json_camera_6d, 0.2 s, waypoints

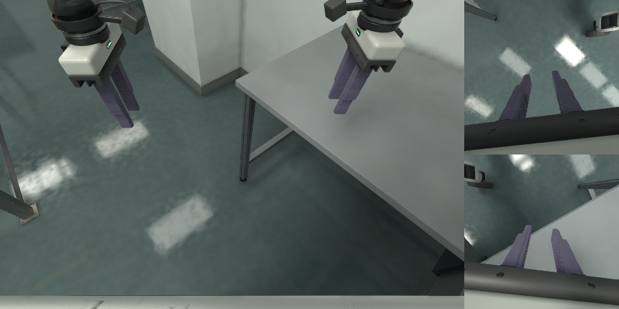R 239 -121 511, 0 58 82, 0 -82 58, 38. L -221 -88 488, 0 58 81, 0 81 -58, 40. Base. Head 0 54. Camera 719, 0 -58 -81
{"right": {"position": [0.239, -0.121, 0.511], "rotation": [-1.000, -0.001, -0.001, 0.000, -0.815, 0.579], "gripper": 0.038}, "left": {"position": [-0.221, -0.088, 0.488], "rotation": [1.000, -0.001, -0.003, -0.001, 0.814, -0.581], "gripper": 0.040}, "base": [0.000, 0.000, 0.000], "head": [0.000, 0.951]}

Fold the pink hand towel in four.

{"right": {"position": [0.239, -0.120, 0.511], "rotation": [-1.000, -0.001, 0.000, 0.000, -0.815, 0.580], "gripper": 0.038}, "left": {"position": [-0.221, -0.088, 0.487], "rotation": [1.000, -0.001, -0.003, -0.001, 0.815, -0.579], "gripper": 0.040}, "base": [0.036, -0.002, -0.127], "head": [0.000, 0.950]}
